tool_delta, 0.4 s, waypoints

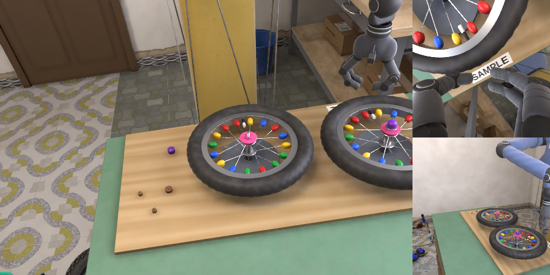R 411 681 921, 0 100 1, -87 -1 49, 30, tips 0 -27 158, 15 26 161, -15 25 160. Camera 789, -8 67 74, 99 11 0

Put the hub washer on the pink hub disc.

R436455561501500499499t500501500i500500500m500501500
